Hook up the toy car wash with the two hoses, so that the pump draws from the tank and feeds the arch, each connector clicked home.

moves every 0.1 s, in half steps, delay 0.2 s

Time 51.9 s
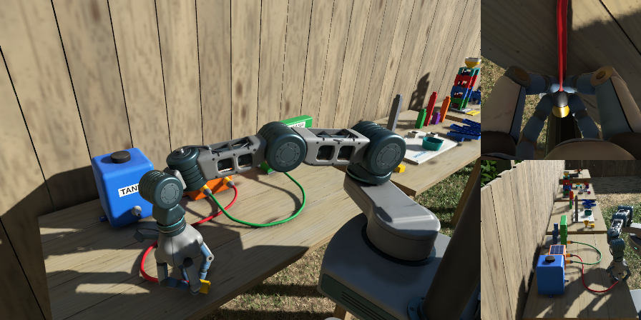C528 R476647370517598495585487550021t500485653i515500653m500525657r474500657e528572401

R457474492500574497500
R458490490498576499500e482464500
R457496492500574500500
R457500492500574500500
R458498490500574500500
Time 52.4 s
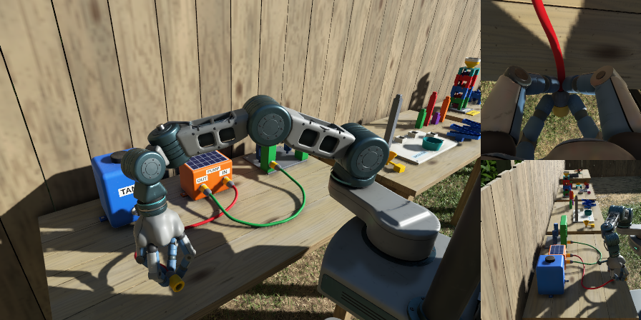C528 R465638367514598484599485493021t500485653i515500653m500525657r474500657e519557403

R458500493502574501500
R458500493502574501500
R461498495500574503500
R465500504499574502500
R471500512500574500500
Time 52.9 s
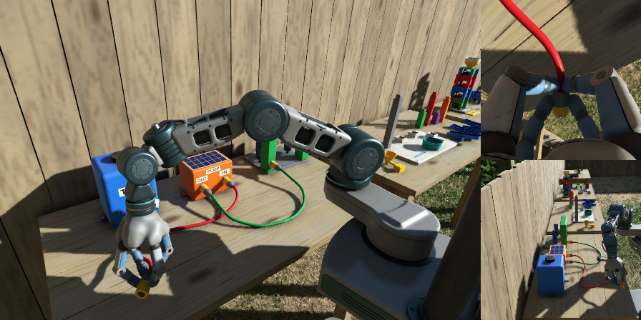C528 R452638365499598479567485427021t500485653i515500653m500525657r474500657e517554401

R474500520500574500500
R480500525502574501500
R484500536502574501500e519496503
R487500545500574500500
R492502552499574502500
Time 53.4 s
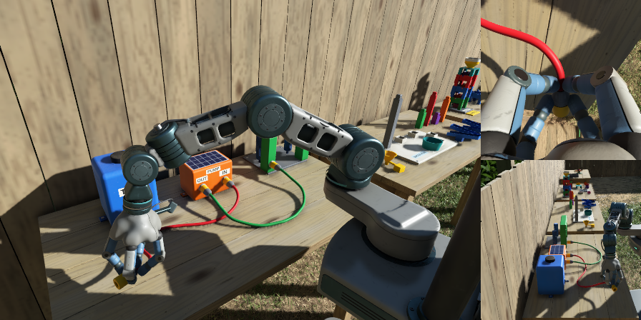C528 R445638369486598485505485401021t500485653i515500653m500525657r474500657e519551400

R494502553502574501500
R494500556502574501500
R495502554500574500500
R495502557500574500500
R495502557502574501500
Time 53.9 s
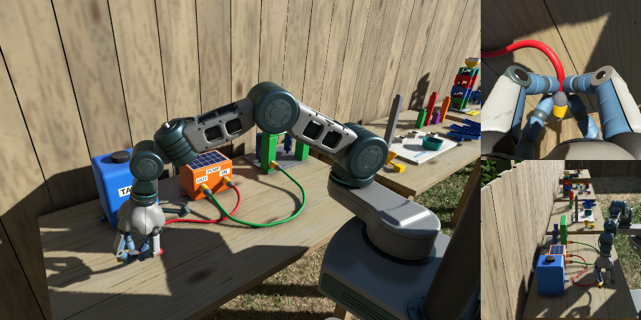C528 R442638384478598497440484421021t500485653i515500653m500525657r474500657e522549401

R494502556502574501500e493510499
R493504560500572500500e486516504
R492508564500570500500e479518506
R488518569503564500500e473524506
R486526570503554500500e470530511
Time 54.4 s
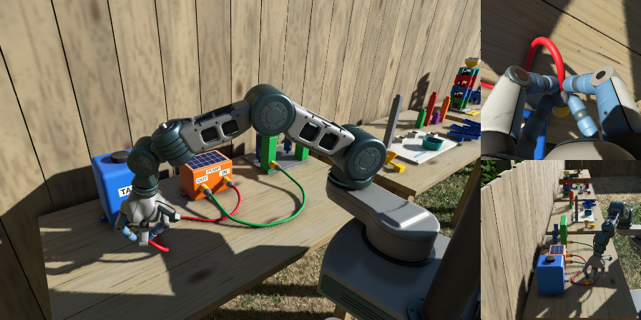C528 R441639400481598511404484477021t500485653i515500653m500525657r474500657e520551402

R487530563500538500500
R489524549500524500500
R495512524502512501500
R498504506
hold
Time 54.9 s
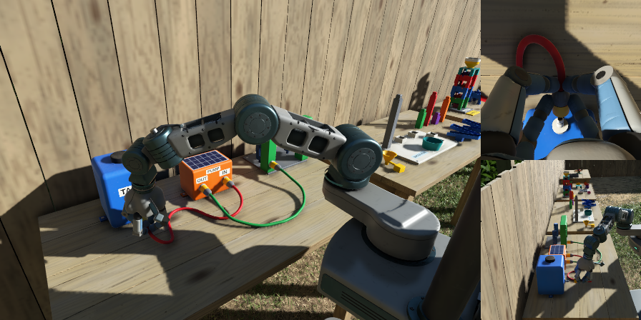C528 R437645416487598518402484515021t500485653i515500653m500525657r474500657e513558406

hold
hold
hold
hold
hold
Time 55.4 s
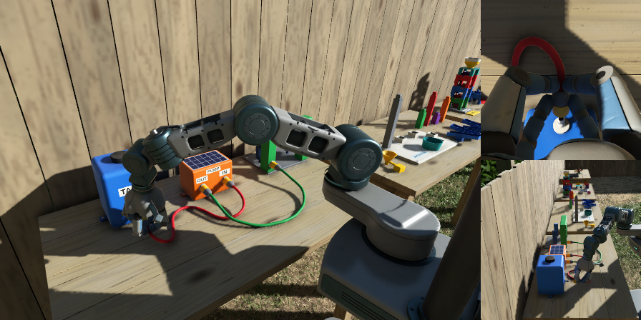C528 R437645416487597518402484515021t500485653i515500653m500525657r474500657e513558406

hold
hold
hold
hold
hold
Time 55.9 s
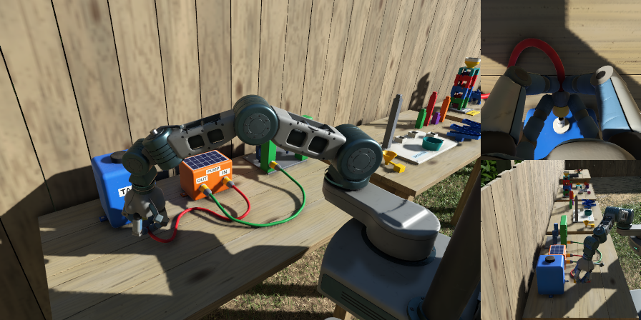C528 R437645416487597518402484515021t500485653i515500653m500525657r474500657e513558406

hold
hold
hold
hold
R491500513
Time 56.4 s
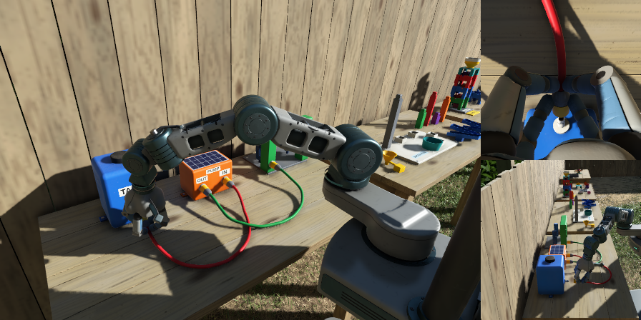C528 R437645416487597518402484515021t500485653i515500653m500525657r474500657e513558406

R483500525500502500500
R482502530
R485500524
R486500522
R486498519
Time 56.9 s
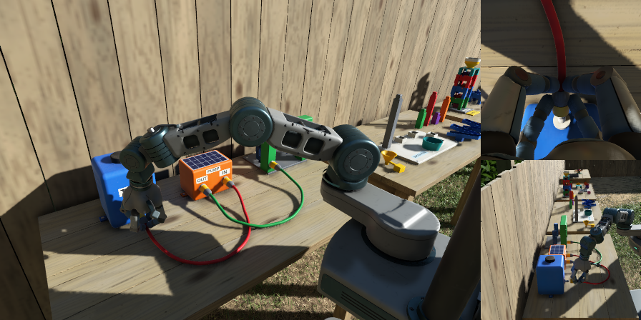C528 R434646421487597518403484516021t500485653i515500653m500525657r474500657e511560407

R486500519
R486498522
R485498524
R482498530
R481498528m500450459
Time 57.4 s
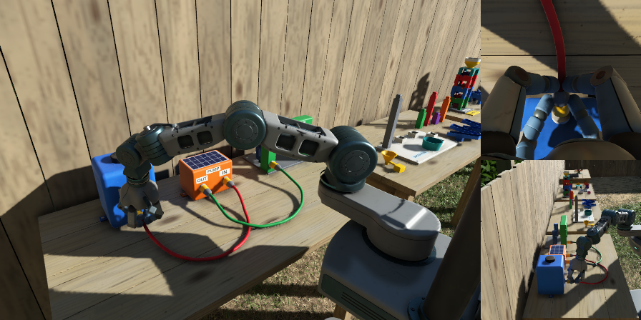C528 R431646425487597518402484515021t500485653i515500653m500525657r475500657e507562408

R478500534
R478500534
R483500528
hold
hold
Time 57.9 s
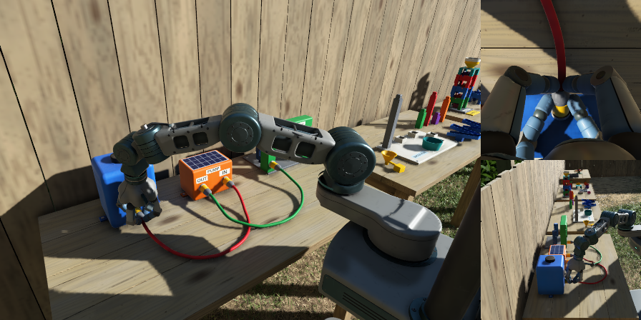C528 R429645427489598518402486515021t500485653i515500653m500525656r475500657e505564409

R491500516
R500500506
R503500500
R505500497
R505500497
hold
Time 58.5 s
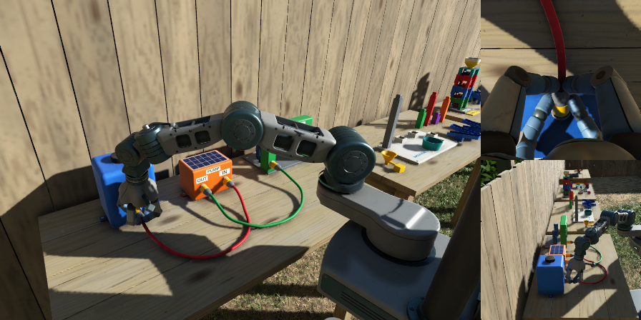C528 R430645427487597518402484515021t500485653i515500653m500525657r475500657e507562409

R505500497
hold
Rt500526482i459500465m500450460r550500460
Rt500514490i472500479m500462474r538500474
R505498497t500490501i502500498m500492494r508500494
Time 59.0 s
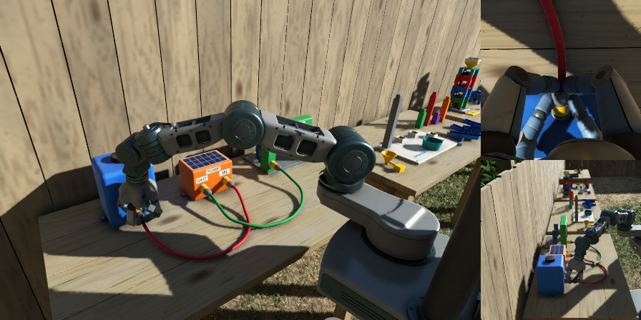C528 R430646427486597518403484516021t500485653i515500653m500525657r474500657e507562409

R504496498t500472505i526500504m500516501r484500501e503504500
R504490495t500469505i530500504m500520501r480500501
R508470494t500476503i529500504m500521501r479500501
R512450486498500499500t500492500i513500501m500511500r489500500
R520432475i503500500m500503500r497500500
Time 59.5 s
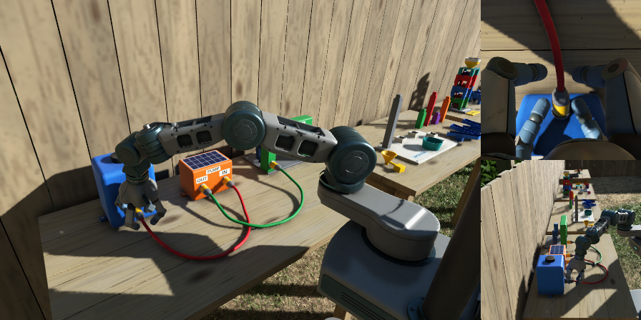C528 R430644426487597518403484516062t500458658i538500657m500539657r461500657e507562409

R524420463497500497500t500502500m500499500r501500500
R535414451r502500500
R543414442m500499500
R545418436
R543424439e538458472
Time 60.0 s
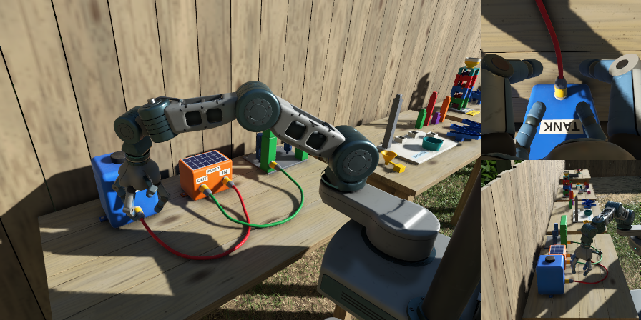C528 R436626418487598517402485516072t500455657i546500657m500546657r454500657e514550406

R534442452
R525460466
R513482482
hold
hold
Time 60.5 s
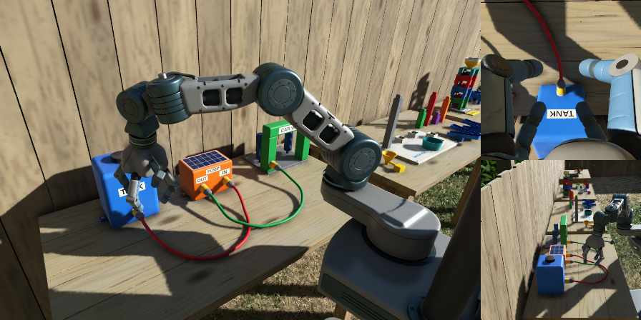C528 R446608404487598517402485516071t500455657i545500657m500545657r455500657e523539400

hold
hold
hold
hold
hold
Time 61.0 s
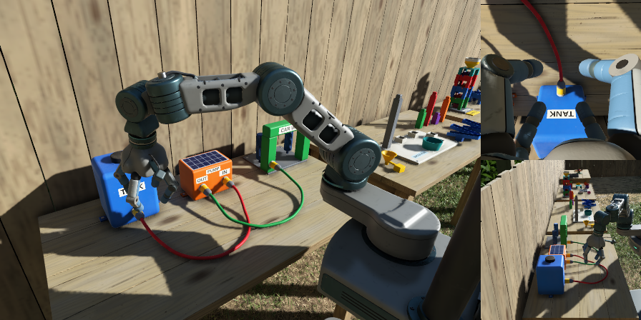C528 R446608404488598517402485516071t500455657i545500657m500545657r455500657e523538399

hold
hold
hold
hold
hold
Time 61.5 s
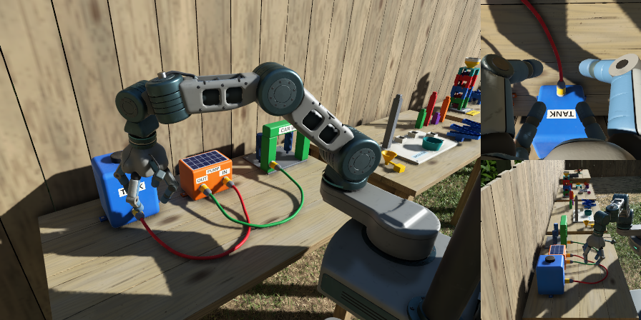C528 R446608404488598517402485516071t500455657i545500657m500545657r455500657e523538399

done
